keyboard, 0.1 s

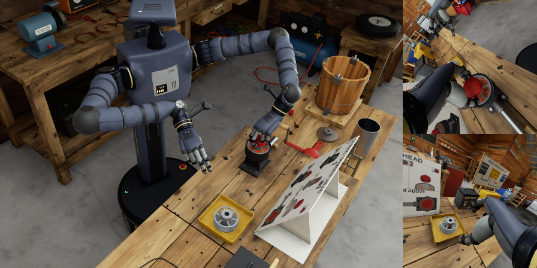R 36 920 852, 38 86 -33, 14 -41 -90, 75, tips 15 2 124, 24 91 126, 6 92 126, -10 40 66, -21 39 60. L 262 971 1037, 0 100 2, 81 -1 59, 53, tips 15 -13 125, 24 -80 125, 7 -80 126, -10 -40 66, -21 -39 60. Base. Camera 1971, 2 67 74, 100 -3 0

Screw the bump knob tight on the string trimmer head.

L> q2 x8 thumb 0 -2 0 index 0 2 0 middle 0 2 0
